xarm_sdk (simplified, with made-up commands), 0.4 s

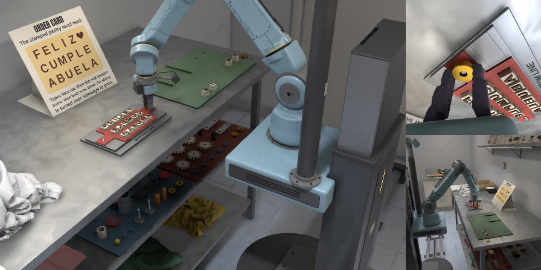R 500 156 890, -1 0 -100, -88 47 1, 25. Base. Camera -457 1304 1739, 46 -70 -55, -84 -54 -1
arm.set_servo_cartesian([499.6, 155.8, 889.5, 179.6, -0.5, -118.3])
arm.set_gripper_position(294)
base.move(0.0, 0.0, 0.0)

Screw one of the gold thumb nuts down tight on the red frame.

arm.set_servo_cartesian([508.3, 161.4, 889.4, 179.5, -0.9, -170.4])
arm.set_gripper_position(190)
